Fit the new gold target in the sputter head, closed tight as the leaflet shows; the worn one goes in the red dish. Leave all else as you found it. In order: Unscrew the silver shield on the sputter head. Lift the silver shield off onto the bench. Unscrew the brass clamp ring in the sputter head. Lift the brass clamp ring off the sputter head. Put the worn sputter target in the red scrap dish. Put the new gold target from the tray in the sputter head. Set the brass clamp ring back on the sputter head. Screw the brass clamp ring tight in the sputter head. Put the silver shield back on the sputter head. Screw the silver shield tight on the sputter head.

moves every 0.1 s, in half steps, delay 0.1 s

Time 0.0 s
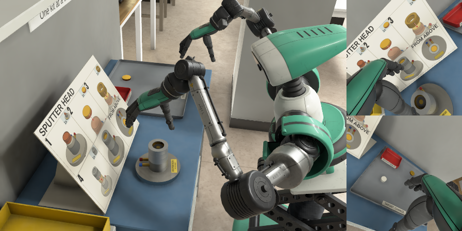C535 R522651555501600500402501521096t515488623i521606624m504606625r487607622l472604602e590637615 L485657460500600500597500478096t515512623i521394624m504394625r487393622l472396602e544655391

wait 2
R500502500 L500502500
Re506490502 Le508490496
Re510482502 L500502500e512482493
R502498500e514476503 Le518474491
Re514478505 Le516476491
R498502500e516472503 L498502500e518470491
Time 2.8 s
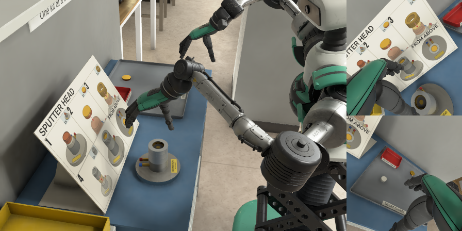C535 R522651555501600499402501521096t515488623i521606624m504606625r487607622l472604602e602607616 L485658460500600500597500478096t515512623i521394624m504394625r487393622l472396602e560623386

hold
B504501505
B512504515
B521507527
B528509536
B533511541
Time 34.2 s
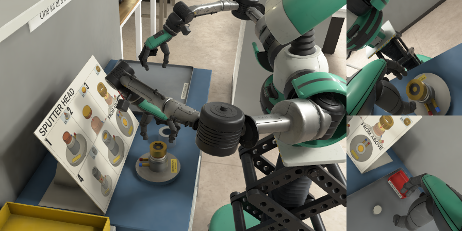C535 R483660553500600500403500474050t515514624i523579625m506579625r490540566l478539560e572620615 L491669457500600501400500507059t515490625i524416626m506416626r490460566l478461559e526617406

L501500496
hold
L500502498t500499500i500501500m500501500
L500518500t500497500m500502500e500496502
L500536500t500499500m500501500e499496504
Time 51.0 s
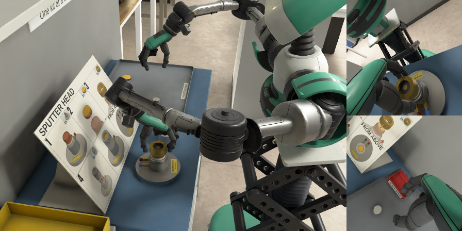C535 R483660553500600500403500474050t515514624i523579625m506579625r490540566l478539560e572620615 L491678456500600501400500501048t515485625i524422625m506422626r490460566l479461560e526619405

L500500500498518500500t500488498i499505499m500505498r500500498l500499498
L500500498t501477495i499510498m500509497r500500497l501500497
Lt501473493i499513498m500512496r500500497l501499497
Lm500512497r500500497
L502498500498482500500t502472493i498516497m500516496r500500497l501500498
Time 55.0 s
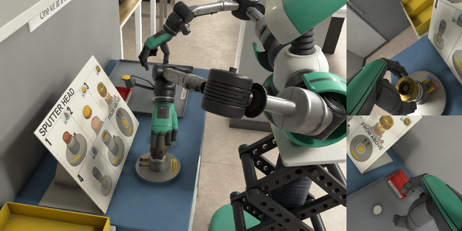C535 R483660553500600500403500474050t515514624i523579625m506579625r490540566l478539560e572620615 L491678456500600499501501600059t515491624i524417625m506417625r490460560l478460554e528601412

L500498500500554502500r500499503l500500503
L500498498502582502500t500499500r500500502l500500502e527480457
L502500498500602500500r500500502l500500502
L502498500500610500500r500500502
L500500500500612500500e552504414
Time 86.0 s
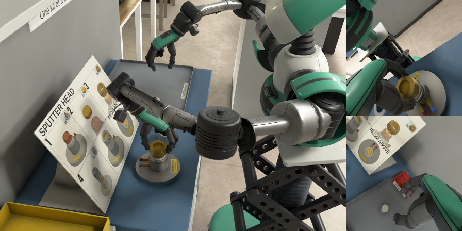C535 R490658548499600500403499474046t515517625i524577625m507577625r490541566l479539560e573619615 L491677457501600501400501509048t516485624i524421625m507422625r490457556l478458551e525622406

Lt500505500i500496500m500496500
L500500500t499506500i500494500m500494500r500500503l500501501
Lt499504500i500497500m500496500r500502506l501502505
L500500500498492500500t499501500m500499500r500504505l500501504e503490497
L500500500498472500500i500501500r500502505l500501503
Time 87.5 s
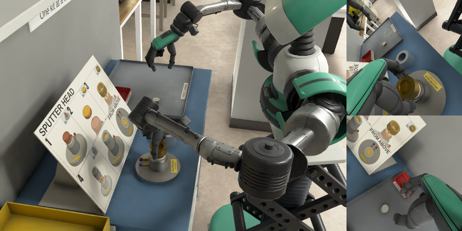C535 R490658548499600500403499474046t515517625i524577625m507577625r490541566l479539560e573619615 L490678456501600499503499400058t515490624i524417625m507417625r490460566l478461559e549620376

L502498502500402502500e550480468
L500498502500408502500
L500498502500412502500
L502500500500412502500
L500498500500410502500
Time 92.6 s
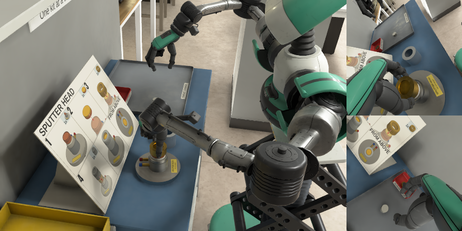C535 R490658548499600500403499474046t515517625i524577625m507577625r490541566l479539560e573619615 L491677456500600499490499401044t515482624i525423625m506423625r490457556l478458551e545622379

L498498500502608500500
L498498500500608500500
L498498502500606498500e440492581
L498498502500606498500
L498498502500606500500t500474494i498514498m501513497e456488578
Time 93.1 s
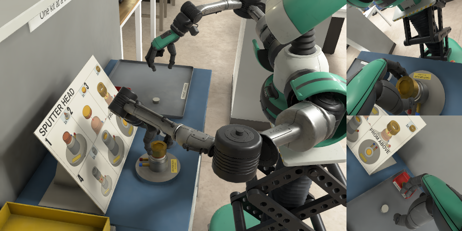C535 R490658548499600500403499474046t515517625i524577625m507577625r490541566l479539560e573619615 L491678456500600500409500459044t515482624i525423625m506423625r490457556l478458551e530622397

L500498502500590500500t500488498i499506499m500506499
L500496502498566500500t500501500i500500499m499500500
L500498500498538498500t500501500i500499500m499499500
L500498500498516498500t500501500i500499500m500498500
Lt500501500i500498501m500498500
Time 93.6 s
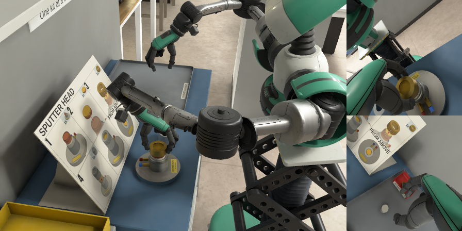C535 R490658548499600500403499474046t515517625i524577625m507577625r490541566l479539560e573619615 L491677456500600500400500508048t515484624i525421625m505421626r490457556l478458551e525621406

L500498500500500500500t500503500i500497500m500497500
Lt500506500i500495500m500496500r500501502l500502504
Lt500505500i499497500m501498500r500502506l500501503
L502500500t500502500i499499500r500502506l501502506
L502500500500490500500r500500502l500500503
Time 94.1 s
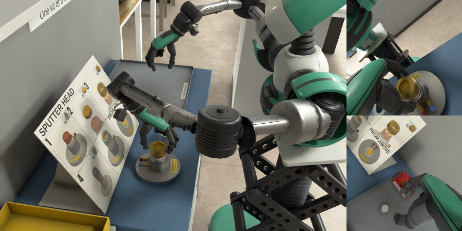C535 R490658548499600500403499474046t515517625i524577625m507577625r490541566l479539560e573619615 L491677456500600500400501509058t515490624i524417626m506417626r490459561l478460555e525621406

L500500500500470500500r500500502l500500503e509496484
L500500500500444500500r500500502l500500502
L500500500500418500500
L502500500500400500500r500500502e534502435
L502498498500392500500r500500502l501500501
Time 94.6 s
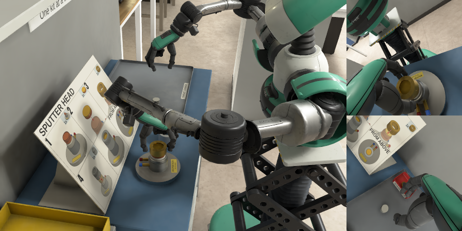C535 R490658548499600500403499474046t515517625i524577625m507577625r490541566l479539560e573619615 L491678456500600499407500464057t515489624i524417626m506417626r490459564l478460558e530622397

L500496500502392500500
L500498500502392502500e564496422
L502500500500392502500r500500501l500501501
L502498500500392502500
L502498500502394502500e568490446
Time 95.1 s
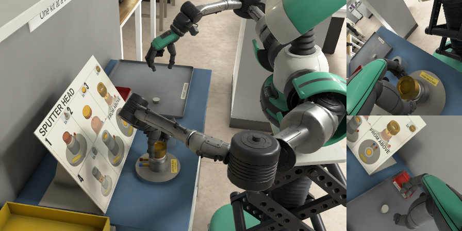C535 R490658548499600500403499474046t515517625i524577625m507577625r490541566l479539560e573619615 L491678456501600499476499403057t515489624i524417626m506417626r490460566l479461559e546621378

L500498500502396502500
L500498500502400502500
L502500502500408502500e536484478
Re496508501 L502498502500412502500
L500498500500412502500
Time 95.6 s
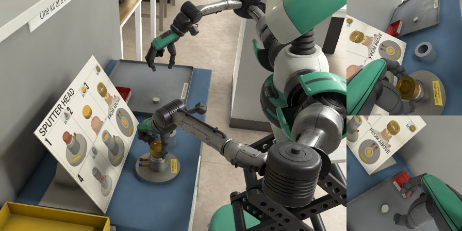C535 R490658548499600500403499474046t515517625i524577625m507577625r490541566l479539560e573619615 L491677456501600499560499420057t515489624i524417626m506417626r490460566l478461560e557617371

L500500498500412500500e488510503
L500498500498408500500
L500500500498400500500
L498496500498394502500
L500500500498392502500
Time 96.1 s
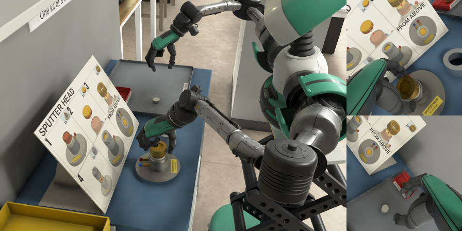C535 R490658548499600500403499474046t515517625i524577625m507577625r490541566l479539560e573620615 L491677456501600501600499491057t515489624i524417626m506417626r490460566l478461560e549616377

L500498502498392500500e422470579
L500500502498392498500
L500498500496392499500e433478593
Re502498500 L502502502496392499500e445472592
L502498502498394498500e464446594
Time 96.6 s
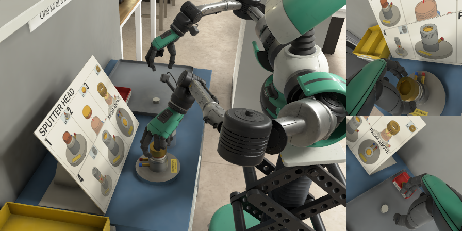C535 R490658548499600500403499474046t515517625i524577625m507577625r490541566l479539560e573619615 L491678456500600501557499582057t515489624i524417626m506417626r490460566l478461560e532610398

L500498502498394498500e476440594
L500496502498400498500t500495500i500504500m500505500e486450581
L500496502498422498500t500490500i500510500m500511500
L500498500500450498500t500497500i500501500m500502500e495488532
L500498500t500489498i499504499m500505498r500500498l501500498
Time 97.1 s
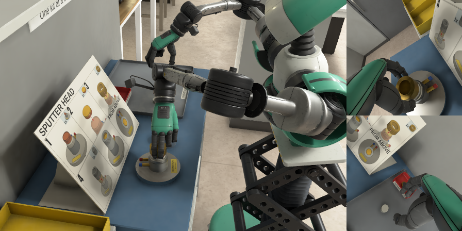C535 R490658548500600500403499474046t515517625i524577625m507577625r490541566l479539560e573620615 L491677456500600500488500599047t515485625i524423626m506423626r490460566l478461560e528600414

L500498500500494500500t502479496i499508499m500509497r500500497
Lt503472493i499513498m499514496r500500497l501500497
Lr500500497
L502498500500510500500t503471493i499515497m500516496r500500497l501500497
L502498500500536500500r500500497
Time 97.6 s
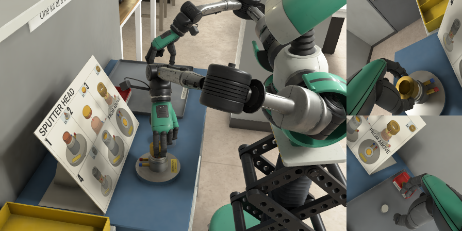C535 R490658548499600500403499474046t515517625i524577625m507577625r490541566l479539560e573620615 L491677456500600500483500599044t515482624i524423625m506423625r490460562l479461557e528600415

L502498498500562500500r500500497l500499498
L500500498500586500500r500499497l500500498e522482462
L500500498500600500500
L500498500500606500500i498513498m499514496r500499498l500499498e539482436
L500500498500606500500
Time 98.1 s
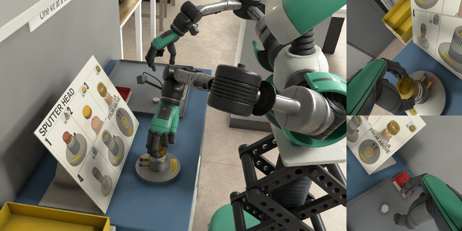C535 R490658548499600500403499474046t515517625i524577625m507577625r490541566l479539560e573620615 L491678456501600500549500587044t516483624i524424625m507424625r490459558l479461553e534596404

L500500498500606502500e551502419
L500500500500606502500r500499499l500499499e556526405
L500498500500606500500e559556398
L500500498500606500500e564574402
L500500498500606500500t501471492i499514497r499499499
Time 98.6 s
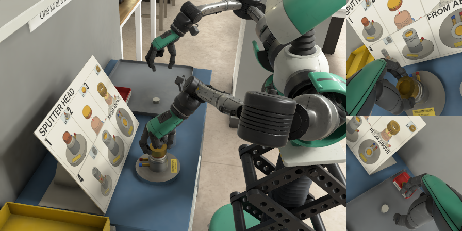C535 R490658548499600500403499474046t515517625i524577625m507577625r490541566l479539560e573620615 L491677456501600500599499511044t516483624i524424625m505424625r490458557l478459551e549605381

L500500498500602500500
L500500498502594500500
L498500500502586500500
L498498500502582500500
L498498500502582500500e492540494
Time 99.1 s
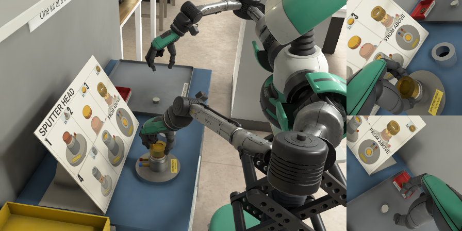C535 R490658548499600500403499474046t515517625i524577625m507577625r490541566l479539560e573620615 L491678456500600499574499432044t516483624i524424625m506424625r489457556l478459551e557613372

Re498502500 L498500498502584500500e482552500
L498500498502590498500
L498498500502598498500
L498498500502604498500t499472493
L500498500502606498500
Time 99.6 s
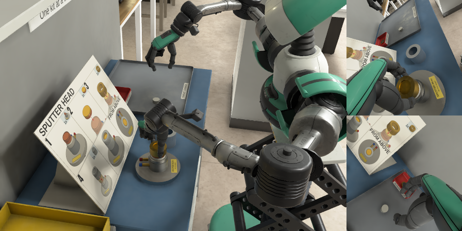C535 R490658548499600500403499474046t515517625i524577625m507577625r490541566l479539560e573620615 L491678456499600499493499400044t517482624i524423625m506424625r489457556l478459551e548622377

L500498502500608498500e427502568
L498498502500608498500
L498498502500608498500
L500498502499606496500e441492583
L500498502498608498500
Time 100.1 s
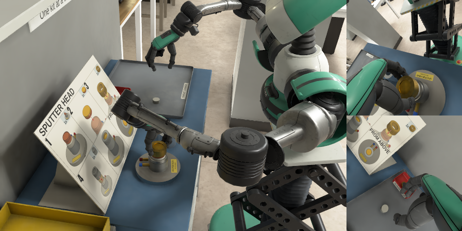C535 R490658548499600500403499474046t515517625i524577625m507577625r490541566l479539560e573619615 L491678456499600501420500440044t516482624i524423625m506423626r489457556l478459551e531623394

L500498502498604498500t500479495i498511498m501512497e459488575
L500498502498584498500t500493499i499504500m500504499
L500498500498558498500t501501500i500499500m499500500
L500498500498530498500t500501500m499499500
Lt500502500i500499500m500499500
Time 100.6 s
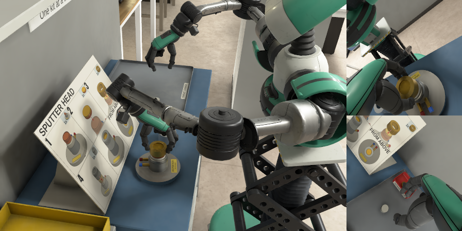C535 R490658548499600500403499474046t515517625i524577625m507577625r490541566l479539560e573620615 L490678456500600501400500507047t516483624i524421625m505422626r489457556l478459551e525621406

Lt500502500i500498500m501498500
Lt500507500i500495500m501495500r500501501l500501501
Lt500506500i500494500m501494500r501503503l500501504
Lt500503500i500497500m500497500r500502506l500501503
L502498502500496500500i500501500m500500499r500501505l501501506
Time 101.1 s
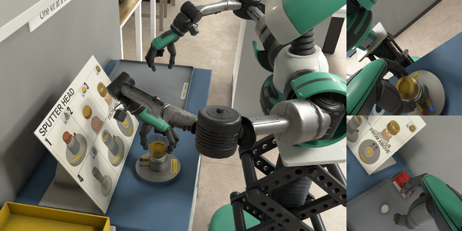C535 R490658548499600500403499474046t515517625i524577625m507577625r490541566l479539560e573620615 L490677456500600500400500509059t516490624i524415625m506415626r490460559l478460554e525621406

L502498500500476500500
L500500500500452500500m500501500r500500502l501501504e511500475
L500500498500424500500r500500502
L500498500500404500500t499500500r500500502e535498437
L502500498502394500500r500500502
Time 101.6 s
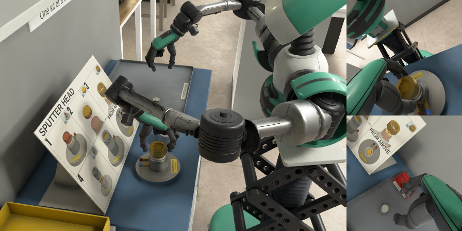C535 R490658548500600500403499474046t515517625i524577625m507577625r490541566l479539560e573620615 L490678456500600499408500460057t515489624i524417625m506417625r490460564l479461559e529621398

L502498500502392500500r500500502
L502498500502392500500e560498423
L500498500500392500500
L500500500500392502500
L502500500500392502500e571490441
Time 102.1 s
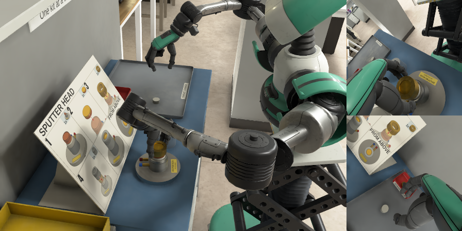C535 R490658548499600500403499474046t515517625i524577625m507577625r490541566l479539560e573620615 L491678456501600499471499404057t515489624i524417625m506417625r490460566l479461559e545621379

L502498500502396502500
L502498500502400502500
L502500500500406502500e541484474
L500498502500412502500
L500498502500414502500
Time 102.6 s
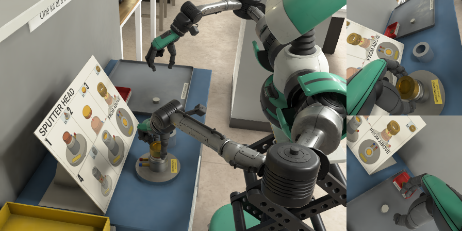C535 R490658548499600500403499474046t515517625i524577625m507577625r490541566l479539560e573619615 L491678456501600500556499417057t515489624i524417625m506417625r490460566l479461559e557617371

L500500500500412502500e494508499
L500498498498408502500
L500500498498402500500
L498496500498396500500
L500498502498392500500
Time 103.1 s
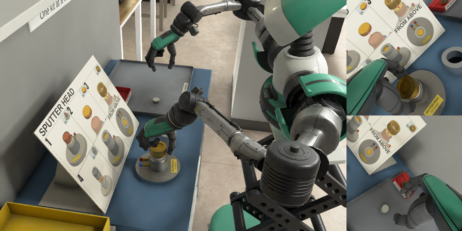C535 R490658548499600500403499474046t515517625i524577625m507577625r490541566l479539560e573620615 L491678456501600501599499485057t515489624i524417625m506417625r490460566l479461559e550616376

L500498502498392500500
L500500502498392500500e423476587
L500500500498392498500e430480592
L502498500496392499500e441474593
Re502500500 L502502502497392497500e456456594
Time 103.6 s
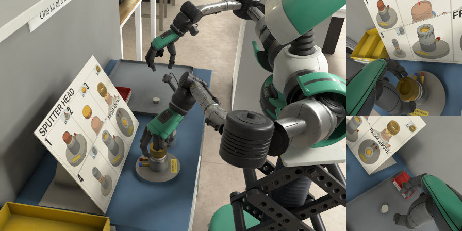C535 R490658548499600500403499474046t515517625i524577625m507577625r490541566l479539560e573620615 L491678456500600502569499572057t515489624i524417625m506417625r490460566l479461559e532611396

L501498504498392498500e473432598
L500496502498396498500t500497500i500503500m500503500e483442588
L500496502498418498500t500491500i500508500m500509500e489468562
L500498500500442498500t500497500i500501500m500501500e496476544
L502500500500470498500t501488499i499505500m500505499r500499498l500500499
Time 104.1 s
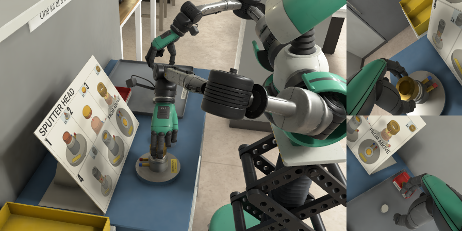C535 R490658548499600500403499474046t515517625i524577625m507577625r490541566l479539560e573620615 L491678456500600500491500600048t515485624i524422626m506422626r490460566l479461559e528600414

Lt502479496i499510498m500509497r500500497l500500497
Lt503471493i499514497m500514496r500500497l501500497
Li499513498m500512497r500500497l501499497
L500498498500504500500t502471493i498515498m500514497r500500497l501499497
L500498498500526500500r500500497
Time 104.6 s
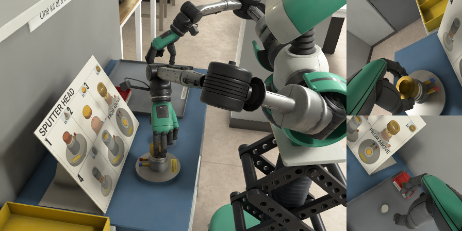C535 R490658548499600500403499474046t515517625i524577625m507577625r490541566l479539560e573619615 L491678456500600500484500599044t515482624i524423625m506423625r490460561l479460555e528599415

L500500498500554500500r500500497l500500498
L502500498500582500500r500499497l500500498
L502500498500598502500e530478452
L500500498500604502500
L500500498500606500500r500499498l500499499e543488429
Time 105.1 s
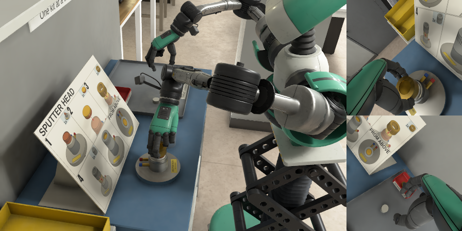C535 R490658548500600500403499474046t515517625i524577625m507577625r490541566l479539560e573620615 L491678456500600500552500586044t515483624i524424626m506424625r490459558l479460553e534595406

L500500498500608500500
L500500498500608500500e552532402
L500502500500606502500r499499499l500499499e556558393
L500502498500606502500
L500502498502608500500e567570413
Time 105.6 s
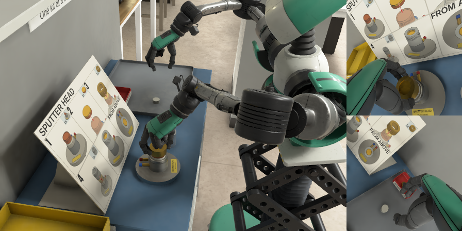C535 R490658548499600500403499474046t515517625i524577625m507577625r490541566l479539560e573619615 L491678456501600499599499517044t515483624i524424626m506424625r490458556l478459551e548603382

L500502498502606500500
L498502498502598500500
L498502498502588502500
L498500500502584500500
L498502500502582500500
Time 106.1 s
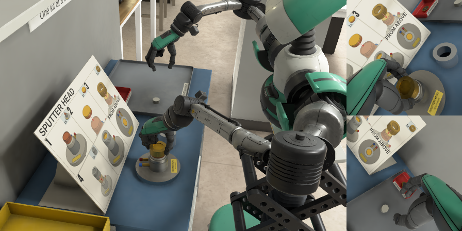C535 R490658548499600500403499474046t515517625i524577625m507577625r490541566l479539560e573619615 L491678456500600499576499435044t515483624i524423626m506424625r490458556l478458551e557613372

L498502500502582500500
L498502498502588500500
L498502500502596498500
L498500500502592498500
L498500500502580498500t501471492r500499500
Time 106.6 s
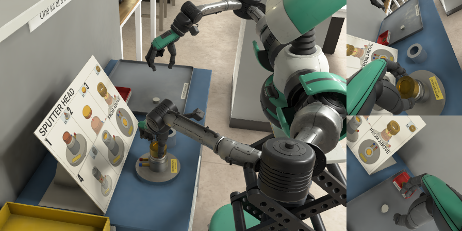C535 R490658548499600500403499474046t515517625i524577625m507577625r490541566l479539560e573619615 L491678456500600499500499400044t515483624i524423626m506424625r490458556l478458551e549618376

L500500502502566498500
L500500502502556498500e459504536
L500500502500550498500
L500500502500550500500
L500500502500550500500
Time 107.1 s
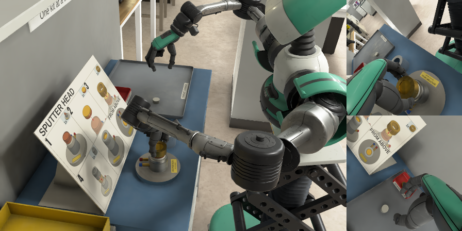C535 R490658548499600500403499474046t515517625i524577625m507577625r490541566l479539560e573620615 L491678456500600500455500411044t515482624i524423626m506423625r490457556l478458551e539620384

L500500500500548498500e468498538
L500500500500548498500
L500500500500550500500t499471492i499515497
L502500500500550500500
L502500500500548500500
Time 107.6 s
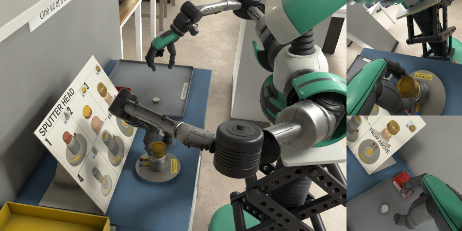C535 R490658548499600500403499474046t515517625i524577625m507577625r490541566l479539560e573620615 L490678456500600501421500438044t517482624i523422626m505424625r490457556l478458551e532621393

L502500500498540500500e479494533
L502500500498528500500t496472492
L502500500500520500500
L502500498500518500500
L502500498500520500500t493472492
